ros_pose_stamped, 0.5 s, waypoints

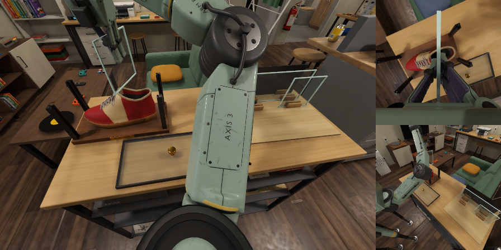R 674 265 289, 25 -3 -97, -12 -99 0, 3. Base. Head 6 47. Camera 235 8 468, 68 7 -73, 10 -100 0
pose: {position: {x: 0.6743, y: 0.2648, z: 0.2890}, orientation: {x: 0.990, y: -0.061, z: 0.128, w: 0.010}}
gripper: {position: 0.0033}
base: {forward: 0.0000, left: 0.0000, turn_left: 0.000}
head: {pan: 0.100, tilt: 0.815}

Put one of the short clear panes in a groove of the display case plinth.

pose: {position: {x: 0.6295, y: 0.4527, z: 0.2887}, orientation: {x: 0.986, y: 0.105, z: 0.128, w: -0.013}}
gripper: {position: 0.0005}
base: {forward: -0.0001, left: 0.0001, turn_left: 0.000}
